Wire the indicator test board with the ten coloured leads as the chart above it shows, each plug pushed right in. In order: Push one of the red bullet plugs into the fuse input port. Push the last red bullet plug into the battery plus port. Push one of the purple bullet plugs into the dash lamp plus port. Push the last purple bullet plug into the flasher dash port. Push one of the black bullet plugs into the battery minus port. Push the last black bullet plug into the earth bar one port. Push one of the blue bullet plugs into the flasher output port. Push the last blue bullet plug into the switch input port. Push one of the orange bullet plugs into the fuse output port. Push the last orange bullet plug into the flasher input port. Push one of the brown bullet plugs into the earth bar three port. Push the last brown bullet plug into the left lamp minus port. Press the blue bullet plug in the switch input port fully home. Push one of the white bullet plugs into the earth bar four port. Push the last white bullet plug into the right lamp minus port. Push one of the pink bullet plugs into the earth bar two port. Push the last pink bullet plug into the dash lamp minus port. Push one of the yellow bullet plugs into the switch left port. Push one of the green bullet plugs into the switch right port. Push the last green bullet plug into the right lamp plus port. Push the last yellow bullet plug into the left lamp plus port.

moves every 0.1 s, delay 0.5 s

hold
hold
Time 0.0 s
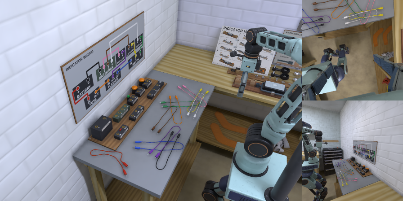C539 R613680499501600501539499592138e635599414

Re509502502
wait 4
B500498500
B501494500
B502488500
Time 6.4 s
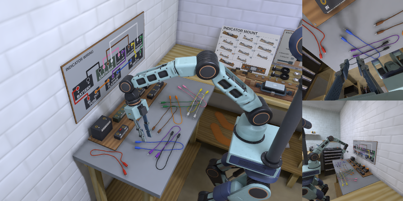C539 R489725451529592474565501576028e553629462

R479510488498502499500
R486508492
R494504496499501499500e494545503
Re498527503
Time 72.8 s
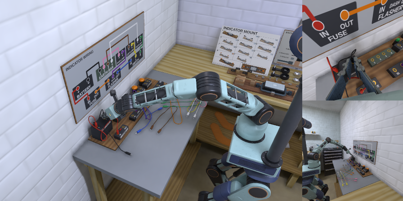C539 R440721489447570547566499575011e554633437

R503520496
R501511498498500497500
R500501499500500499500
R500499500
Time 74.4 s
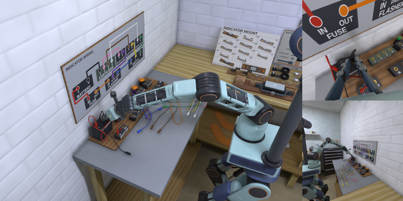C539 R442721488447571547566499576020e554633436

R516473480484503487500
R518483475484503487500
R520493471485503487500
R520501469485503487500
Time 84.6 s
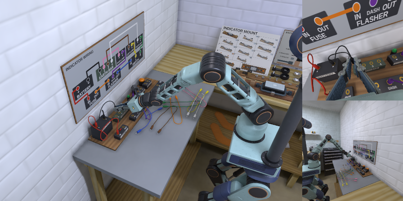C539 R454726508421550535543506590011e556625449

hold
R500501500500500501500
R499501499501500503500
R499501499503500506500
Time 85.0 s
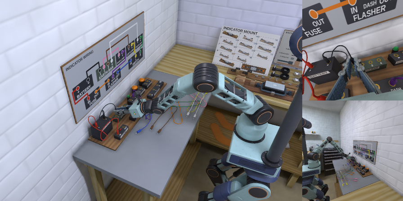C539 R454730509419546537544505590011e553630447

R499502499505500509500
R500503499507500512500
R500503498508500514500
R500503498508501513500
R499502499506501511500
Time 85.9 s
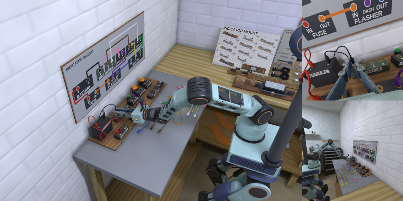C539 R454732508412522541543504590011e546644439

R500500500
hold
R500500500498500497500
R500499500496500494500
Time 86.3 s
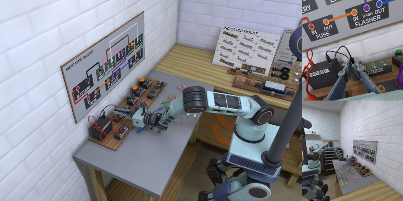C539 R454732508410514542543504590011e544650438

R501498501494500490500
R501497501493499488500
R501497501493499487500
R500498501493500487500
R500498500494500489500
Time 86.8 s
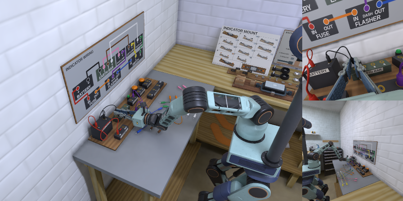C539 R454732508411519542543504590011e545646439

R500498501495500492500
hold
hold
R500500499
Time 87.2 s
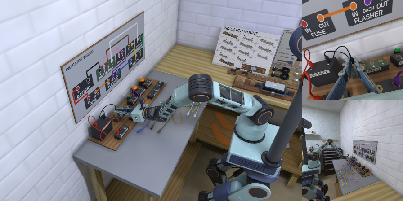C539 R454731508416538538543505590011e551634444

hold
hold
R500502499500499499500
R501504498
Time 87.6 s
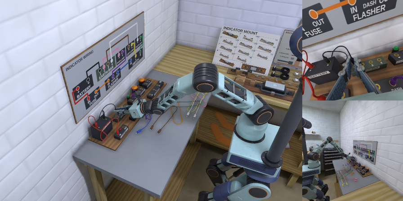C539 R454730509419546536544506590011e553630448

R501505499
R500506499
R500506500
R500505500
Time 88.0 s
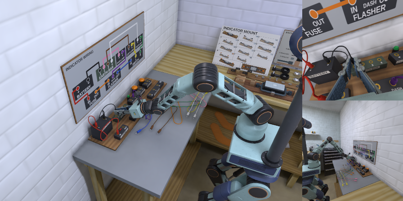C539 R454731508419546536543505590011e553630448

R500505500
hold
R501502500
hold
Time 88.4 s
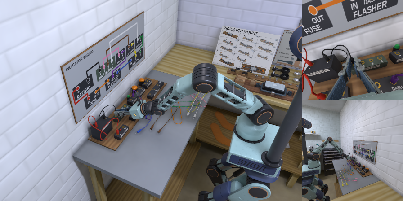C539 R454733508419546536543506590011e552631448

R501502500
R502508500499500498500e497504498
R502515499498500497500e495507499
R503519499e495507501
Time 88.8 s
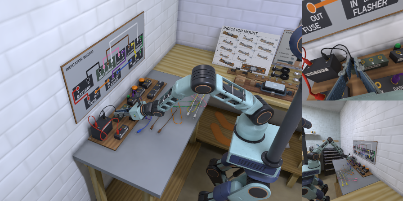C539 R454734508419546536543506590011e551632448

R503520498498500496500
R503519498
R503517498
R502509499499500496500
R501500499500500498500
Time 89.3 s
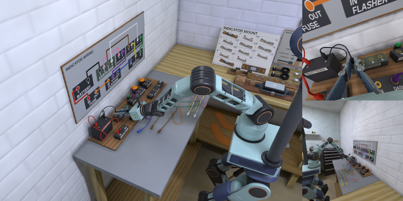C539 R454736508418546535543507590011e550634447

R501498499
R501498499500500499500
hold
hold
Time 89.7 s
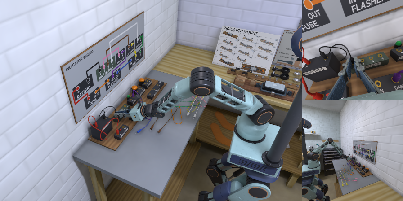C539 R454736508418545535543507590011e550634447

R501499499500500500510
R502499499500500500509
R504498498
R507496497
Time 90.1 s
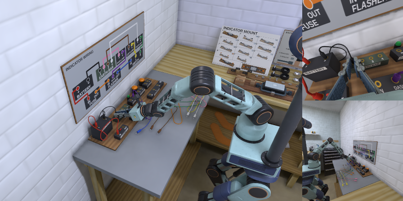C539 R454736508419547536543506590011e550633447

R513490494
R519484491500500499500
R520477492500497493500
R519472493501494485508
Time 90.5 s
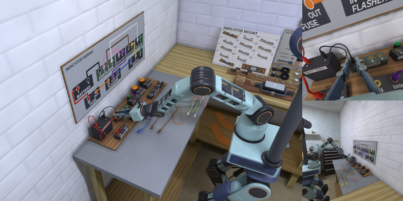C539 R456735507419547536543506590020e551633447

R516467496501493482500
R513466496501493481500
R512466499501492481500
R513466502501492481500
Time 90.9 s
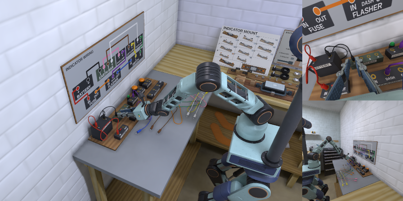C539 R463727504421552533540502592021e558624446

R517468508502492482500
R521473512502492482500
R525483515501492481500
R527491518500492481500
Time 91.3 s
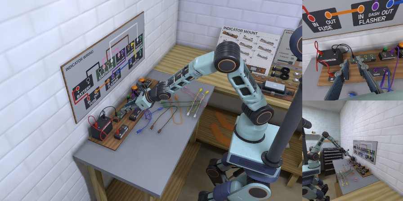C539 R468715502433569527530492595028e576608458

R527498520500492482500
R528501521501492482500
R528504521501492481500
R526505521501492481500
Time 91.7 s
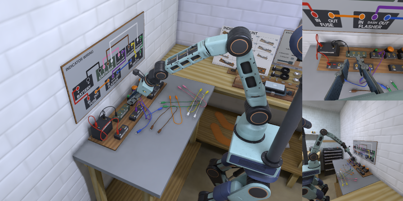C539 R477703507451584524515481597028e587603472

R525509521502493482500
R524512520502493482500
R522516518502493482500
R521521517502492481500
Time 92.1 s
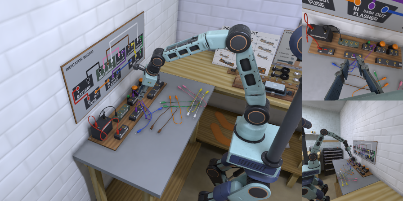C539 R489703516473594521498478598028e586604478

R518524515502492482500
R516526513502492482500
R514528512502493482500
R512531511502493482500
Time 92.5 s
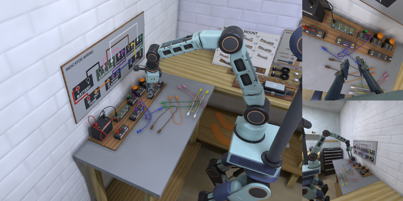C539 R501709526500598522479478595028e579608483

R511532510502492482500
R509532508502492482500
R506529506502492482500
R503524504502492482500
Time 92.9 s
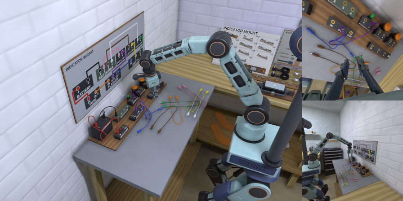C539 R507719531520595525464483592028e568617487

R501517502502494486500
R500510500501496490500
R501504500
R500502500
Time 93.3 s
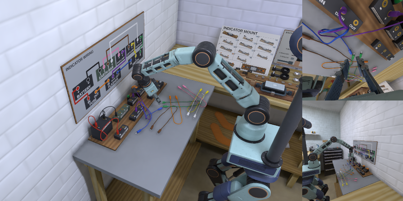C539 R511732535541585531450492586028e555631489

hold
R500500500500500500500
R500501500500500500495
R501508500
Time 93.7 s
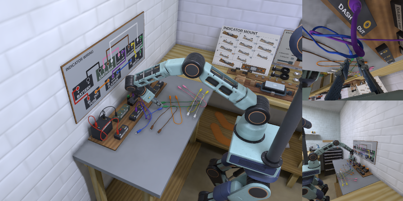C539 R511737536552577536444499583028e548641488

R502516500
R501517500500501499500
R500514500
R500509500
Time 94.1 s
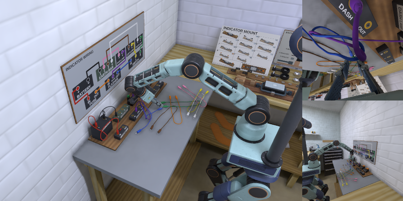C539 R511738536552577536444499583025e548641488

R500506500
hold
hold
R500500500500500501477
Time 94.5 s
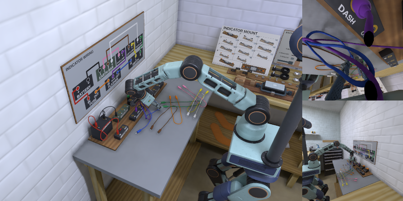C539 R511744536553577535445500583023e546645489

hold
hold
hold
hold
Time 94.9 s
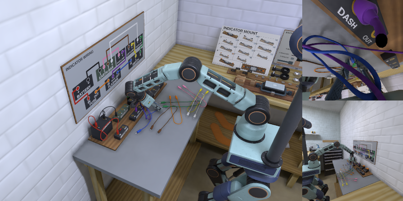C539 R511746536553577535445500583023e546646489

hold
hold
hold
R499497500
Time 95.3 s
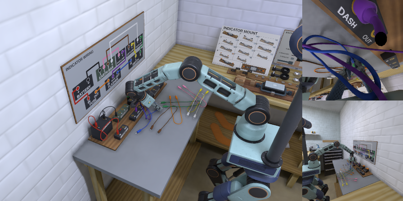C539 R511745536553577535445499583011e546645489

R499493500
R499487500499502506500
R500481500498504512500
R500476501497506515500
R499476500496507516500
R499476501496507517500
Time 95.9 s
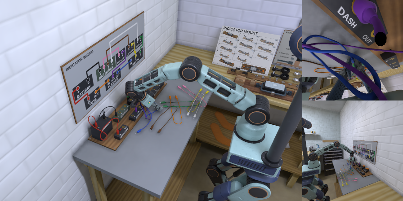C539 R511745536553577535445499583011e546645489

R499474501496507518500
R498475500496507518500
R497476499496507518500
R495477500497507517500
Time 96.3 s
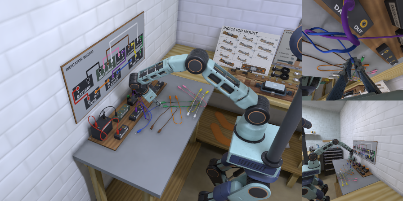C539 R511735536538588529452492588011e556630490

R493477500497507517500
R490480499496507517500
R488482498496507517500
R484485498496507518500
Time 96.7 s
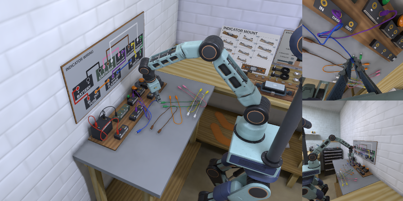C539 R510724536515597520465486593011e571616491

R481488498496506518500
R479494499497506518500
R477498498497507518500
R477504497496507518500
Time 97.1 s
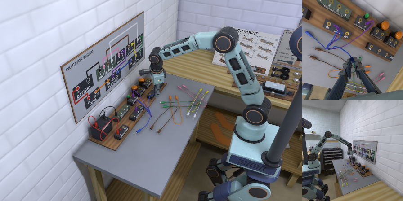C539 R506715535492599515479484596011e582609490

R478508497496507518500
R481515498497507518500
R484521498497506518500
R489526498497506518500
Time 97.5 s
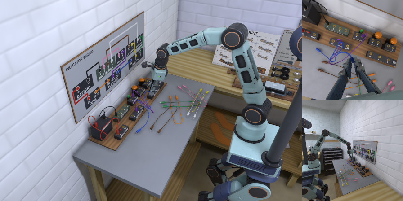C539 R497712534468594511493485599011e589606490

R494528499496507517500
R497526499496507517500
R498521499497506517500e527538564
R499513499498503512500e518529543
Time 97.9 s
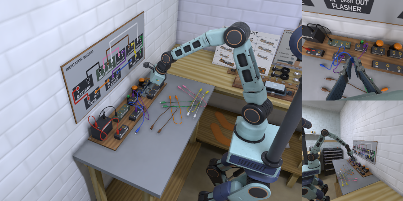C539 R489716533448585511505490599011e591607496

R498507498e507515520
Re500505505
hold
hold
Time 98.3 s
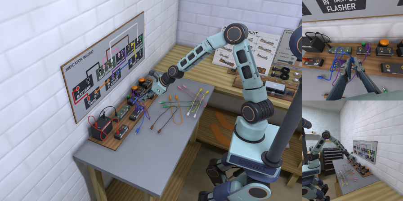C539 R487728533428568514518499598011e600619520

hold
R501503500500501500500
R502505499
R501506499499500501500
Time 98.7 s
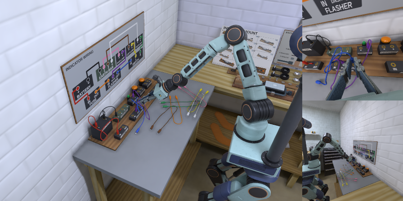C539 R486729532425564514518501598011e601622525

R500506500
R500506500500500500500
R500506500
R501511500500500498500
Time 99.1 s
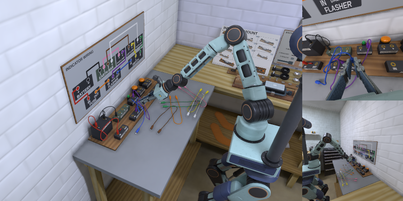C539 R487731532425564514519501598011e601623525

R503517500499500497500
R504519500499500496500
R505522500
R505520500498500494500
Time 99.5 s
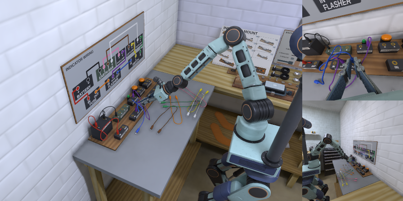C539 R487733532424564514519501598011e601625527

R504518500
R502510500498501496500
R500501500498501499500
R500499500499500499500
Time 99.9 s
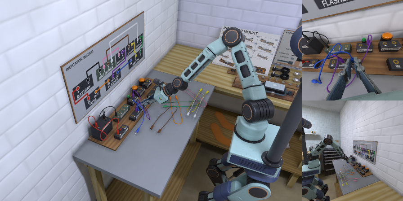C539 R487735532424563514519500598011e600628529

hold
hold
R500500500500500500510
R500500500500500500509
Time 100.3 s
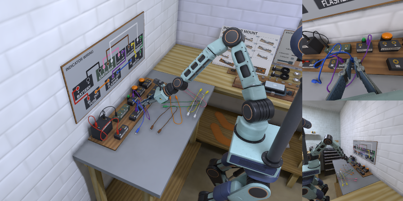C539 R487735532424563514519501598011e600627529

hold
hold
R501499500
R504497499
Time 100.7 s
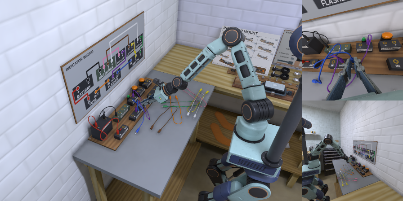C539 R487735532424564514519501598017e600626528

R508494498
R512489498
R514484497497503499500
R515480496491508496500
R513476496487511494508
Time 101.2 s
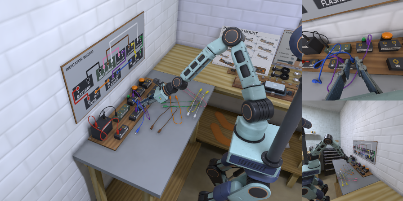C539 R487734532424564514519501598020e601626528

R511475497487512493500
R509474498487512493500
R506473497486512494500
R505472497486512494500
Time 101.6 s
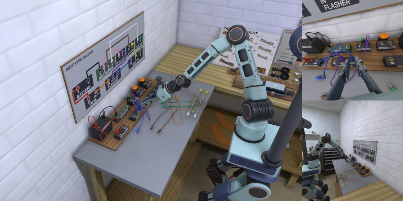C539 R493728531427567514524506597020e606618521

R504472497487512494500
R503472495487512493500
R502474492487512493500
R500480487487512493500
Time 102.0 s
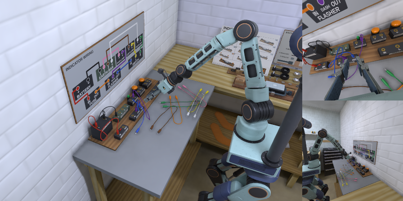C539 R498717530437577511543522588028e604605501

R496489482486512493500
R492499478486512493500
R490506477486512493500
R489511478486512493500
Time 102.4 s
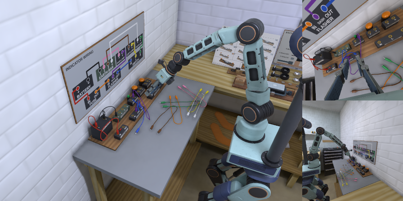C539 R499705527446584506560533573028e601600486

R490513480486512493500
R490514481486512494500
R491515481486512494500
R491516483487512494500
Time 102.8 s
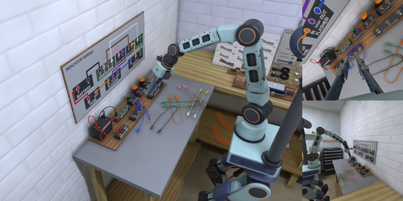C539 R497703518456590497575539553028e597601484

R491517483487512494500
R491517483487511494500
R492517484487511494500
R492519485486512493500
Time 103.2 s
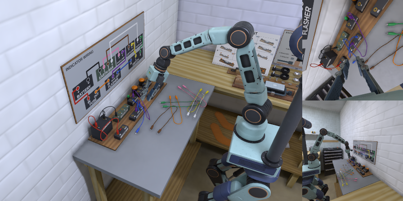C539 R492709510464592485587539530028e589605488

R492519486486512493500
R493520487486512494500
R494521487487512494500
R494522488487512494500
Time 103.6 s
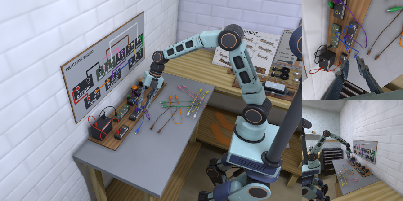C539 R489716503469592475593535510028e581610491

R494523490486512494500
R495522493486512494500
R496519495487512494500
R498515496488511494500
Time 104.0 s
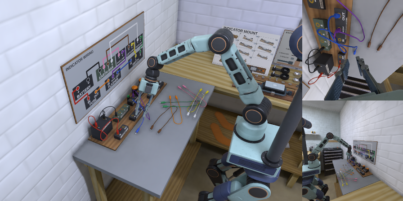C539 R486724497473588461596524486028e573617496

R499510499491508496500
R500505500494505498500
hold
hold
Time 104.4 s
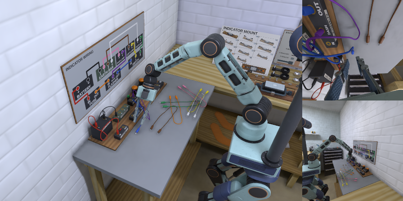C539 R484735493473581447593507463028e567626503

R500505499501505500495
R500509499501509500500
R501511499
R500512500500502500500
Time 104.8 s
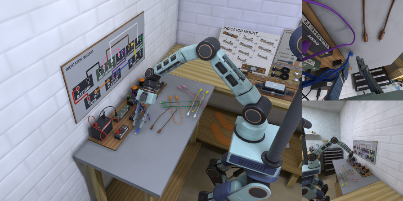C539 R483737493472576442589499455028e566629506

R500510500
R500506500
hold
hold
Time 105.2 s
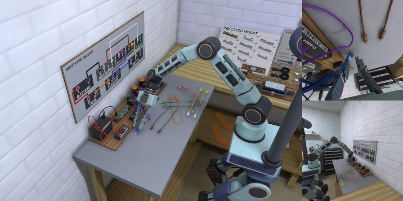C539 R483740492467577445586499448023e567628506

R500500500500500500477
hold
hold
hold
